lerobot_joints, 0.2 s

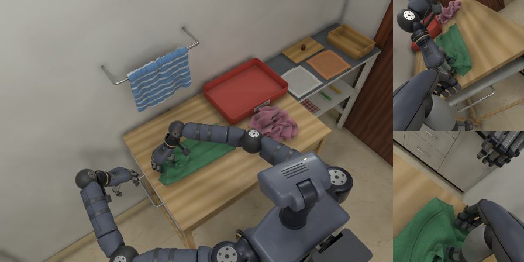R joints 85 -14 -81 34 102 -66 -46, 600 179 837, 0 -5 -100, 4 100 -5, 40, tips 14 19 124, 21 74 126, 4 74 126, -12 74 122, -28 76 109. L joints 83 58 -67 66 116 -95 -72, 557 373 924, 0 0 -100, -9 100 0, 59, tips 15 -10 124, 21 -84 125, 4 -84 125, -13 -85 122, -28 -87 110. Torso joints 558. Base. Camera -125 369 2099, 52 -26 -81, -55 -83 -8
{"right_j1.pos": 84.8, "right_j2.pos": -13.6, "right_j3.pos": -80.9, "right_j4.pos": 33.8, "right_j5.pos": 102.2, "right_j6.pos": -66.4, "right_j7.pos": -45.9, "right_grip.pos": 41, "right_thumb_x.pos": 14.3, "right_thumb_y.pos": 19.1, "right_thumb_z.pos": 124.3, "right_index_x.pos": 21.1, "right_index_y.pos": 73.7, "right_index_z.pos": 125.7, "right_middle_x.pos": 4.2, "right_middle_y.pos": 74.0, "right_middle_z.pos": 125.5, "right_ring_x.pos": -12.4, "right_ring_y.pos": 74.3, "right_ring_z.pos": 122.1, "right_little_x.pos": -27.9, "right_little_y.pos": 76.3, "right_little_z.pos": 109.2, "left_j1.pos": 83.4, "left_j2.pos": 57.5, "left_j3.pos": -66.9, "left_j4.pos": 66.1, "left_j5.pos": 115.9, "left_j6.pos": -94.9, "left_j7.pos": -72.1, "left_grip.pos": 62, "left_thumb_x.pos": 14.7, "left_thumb_y.pos": -9.9, "left_thumb_z.pos": 124.1, "left_index_x.pos": 21.5, "left_index_y.pos": -84.3, "left_index_z.pos": 125.1, "left_middle_x.pos": 3.6, "left_middle_y.pos": -84.2, "left_middle_z.pos": 125.3, "left_ring_x.pos": -12.7, "left_ring_y.pos": -84.7, "left_ring_z.pos": 121.9, "left_little_x.pos": -28.0, "left_little_y.pos": -87.1, "left_little_z.pos": 109.5, "t1.pos": 557.7, "forward.pos": 0.0, "left.pos": 0.0, "turn_left.pos": 0.0}

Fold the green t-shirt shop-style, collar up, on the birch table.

{"right_j1.pos": 84.9, "right_j2.pos": -14.2, "right_j3.pos": -81.4, "right_j4.pos": 33.1, "right_j5.pos": 101.7, "right_j6.pos": -66.7, "right_j7.pos": -45.8, "right_grip.pos": 32, "right_thumb_x.pos": 15.3, "right_thumb_y.pos": 28.1, "right_thumb_z.pos": 123.3, "right_index_x.pos": 21.2, "right_index_y.pos": 68.7, "right_index_z.pos": 124.7, "right_middle_x.pos": 4.2, "right_middle_y.pos": 71.0, "right_middle_z.pos": 124.5, "right_ring_x.pos": -12.5, "right_ring_y.pos": 67.3, "right_ring_z.pos": 122.1, "right_little_x.pos": -27.9, "right_little_y.pos": 69.3, "right_little_z.pos": 109.2, "left_j1.pos": 83.5, "left_j2.pos": 57.4, "left_j3.pos": -66.9, "left_j4.pos": 65.8, "left_j5.pos": 115.9, "left_j6.pos": -95.0, "left_j7.pos": -72.2, "left_grip.pos": 62, "left_thumb_x.pos": 14.7, "left_thumb_y.pos": -9.7, "left_thumb_z.pos": 124.1, "left_index_x.pos": 21.4, "left_index_y.pos": -84.5, "left_index_z.pos": 125.1, "left_middle_x.pos": 3.6, "left_middle_y.pos": -84.4, "left_middle_z.pos": 125.3, "left_ring_x.pos": -12.7, "left_ring_y.pos": -84.9, "left_ring_z.pos": 121.9, "left_little_x.pos": -27.9, "left_little_y.pos": -87.1, "left_little_z.pos": 109.5, "t1.pos": 557.4, "forward.pos": 0.2, "left.pos": 0.0, "turn_left.pos": 0.0}
